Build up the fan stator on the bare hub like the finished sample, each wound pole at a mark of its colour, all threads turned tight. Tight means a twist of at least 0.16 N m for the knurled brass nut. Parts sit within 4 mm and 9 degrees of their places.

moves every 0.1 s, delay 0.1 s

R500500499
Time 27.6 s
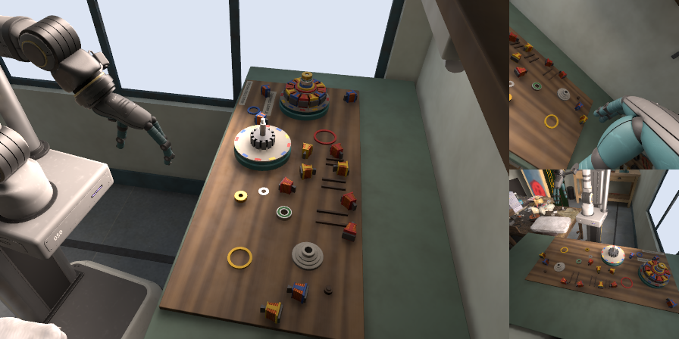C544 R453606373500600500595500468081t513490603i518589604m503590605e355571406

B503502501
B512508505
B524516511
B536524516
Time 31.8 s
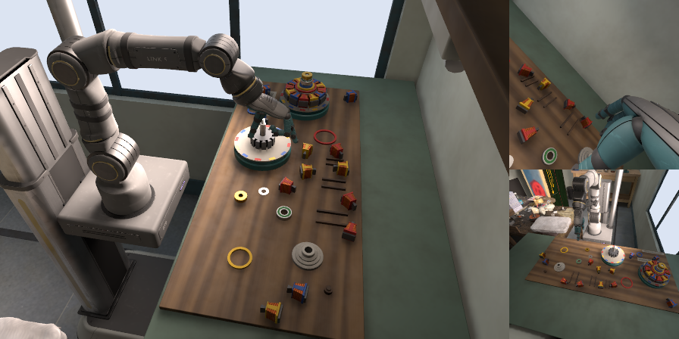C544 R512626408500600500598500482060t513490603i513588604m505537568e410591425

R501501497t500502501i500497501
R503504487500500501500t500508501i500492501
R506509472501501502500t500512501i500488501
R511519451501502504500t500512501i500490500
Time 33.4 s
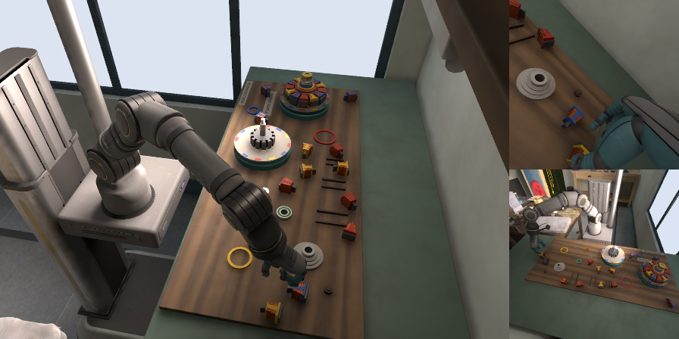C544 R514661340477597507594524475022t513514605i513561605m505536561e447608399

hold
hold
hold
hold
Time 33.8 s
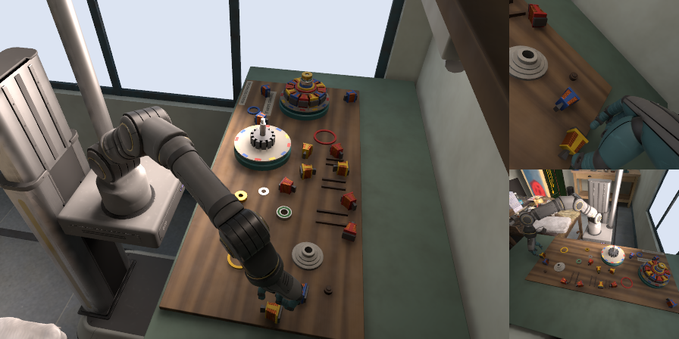C544 R512667334475597507593526474025t513513605i513566605m505536562e449612395

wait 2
R500509500
R500518500t500503500i500498500
R500525500t500506500i500495500
R500525500
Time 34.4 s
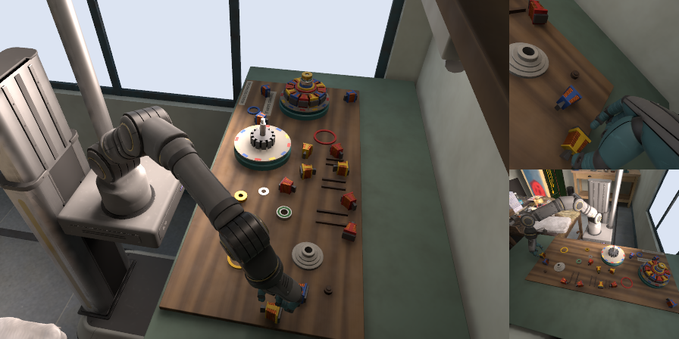C544 R512670334475597507593526474024t513514605i513565605m505536562e449612395

R500517500t500505500i500496500
Rt500504500i500496500
R500503500t500501500i500499500
Rt500507499i500494499m500500499
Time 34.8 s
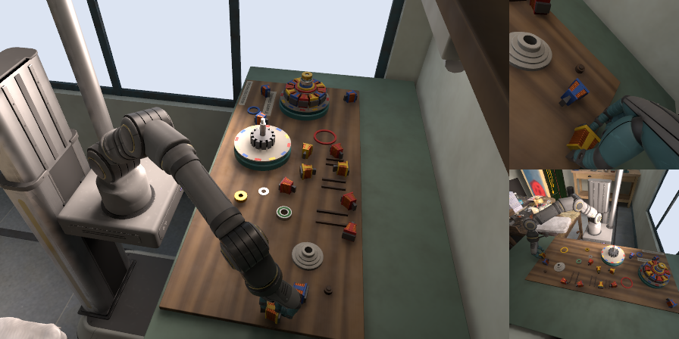C544 R512675334475597507593526474018t513518605i513561605m505536562e449613394

Rt501513497i501488498m500500497
Rt501517495i502485496
Rm500500497
R500499500t501517496i502484496m500500497
R500488501t501517496
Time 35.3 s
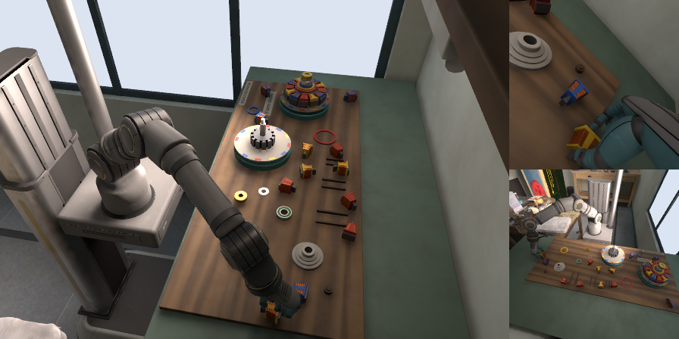C544 R512675334475597507593526474016t513519604i513560605m505536559e449613394

R500476507500501500500m500500497
R500472528500507500500
R500475552499513499500
R500483573499518499500m500500498
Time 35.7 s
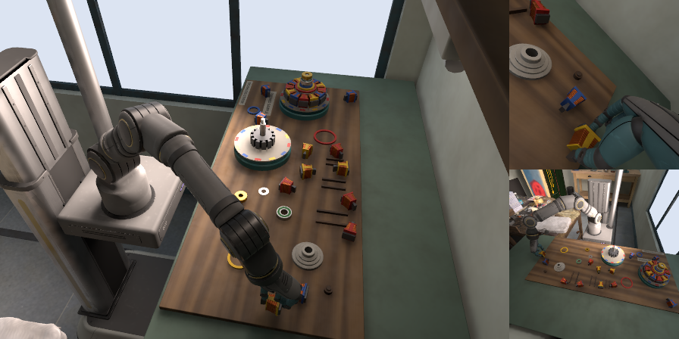C544 R512669338475597508592526471016t513520604i513560605m505536556e448610396

R499487583499520499500
R499490586500520499500
R499491586500520499500m500501499
R499492586500521499500
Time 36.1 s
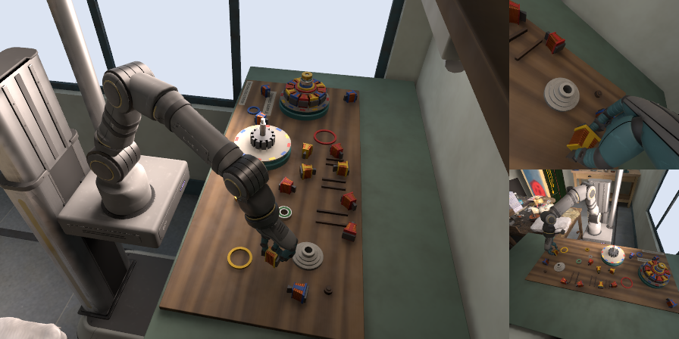C544 R512665364479597511584524452016t513520604i513560605m505536554e439598413

R500491586500521499500
R500491587501522499500
R500491586501522500500
R500491586501522500500
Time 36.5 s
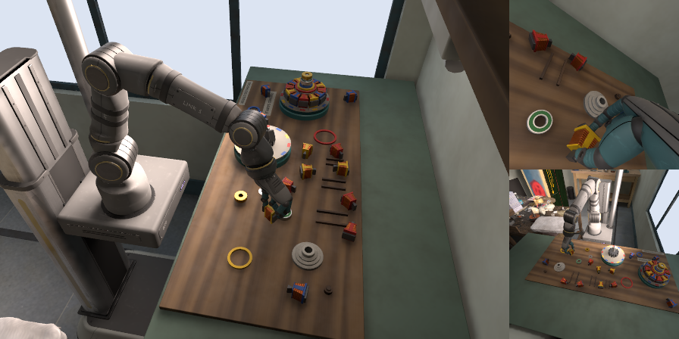C544 R512662391483597516572523434016t513520604i513560605m505537553e428593423

R500491586501522501500
R500491586501521500500
R500491586501521501500
R500492584502521501500
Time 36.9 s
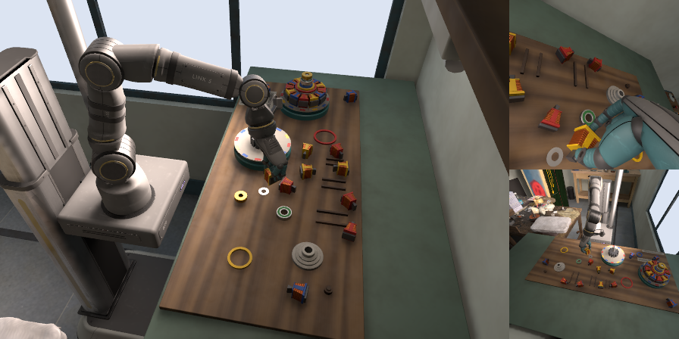C544 R512660419487597520554524419016t513520604i513560605m505537553e425593426

R500492579502520501500
R500497564502516501500
R499501545501512501500
R500503525
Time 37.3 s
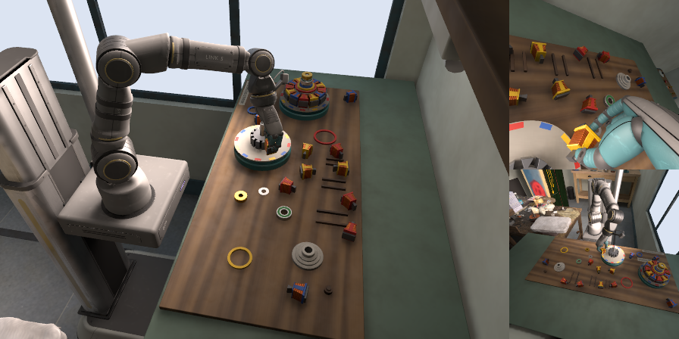C544 R512658443490597523537525410016t513520604i513560605m505537553e430594432

hold
R500500503501501500500
hold
hold
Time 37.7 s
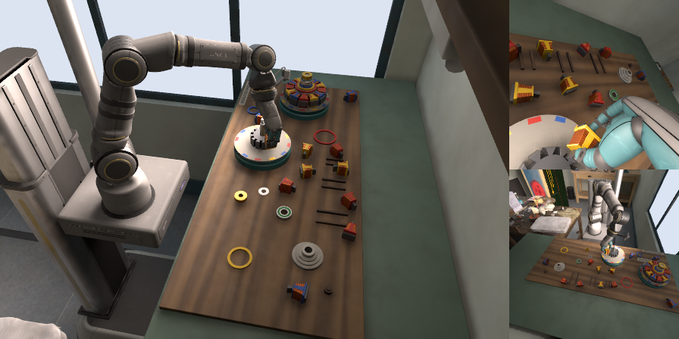C544 R512659448491597524533526409016t513520604i513560605m505537553e432595434

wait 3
R501499498
hold
hold
R500499498
hold
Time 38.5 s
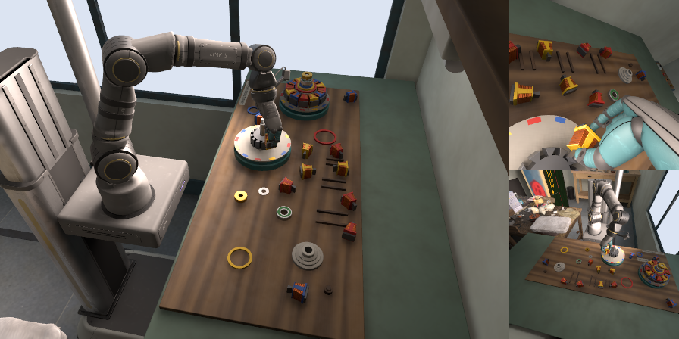C544 R512658448491597524533526409016t513520604i513560605m505537553e432595434

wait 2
R500500499500500499500
R499501499500501498500
R499503499500502497500
R499504499
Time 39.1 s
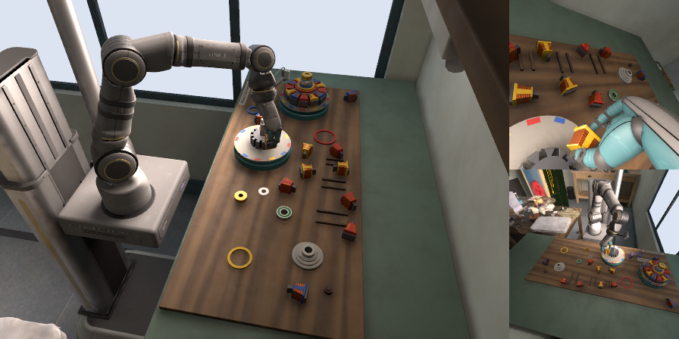C544 R512659447492597524532526409016t513520604i513560605m505537553e432595433

R500505499
R500506499
R500507499
R500507499
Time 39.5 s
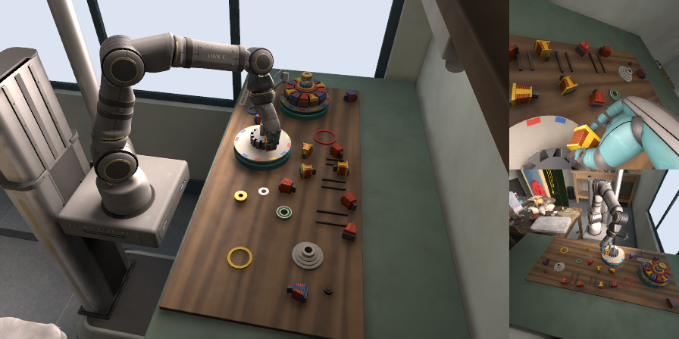C544 R512660447494597524532525408016t513520604i513560605m505537553e431595433

R500507499
R500507499
R500507499t502516496m500501499
R500507499
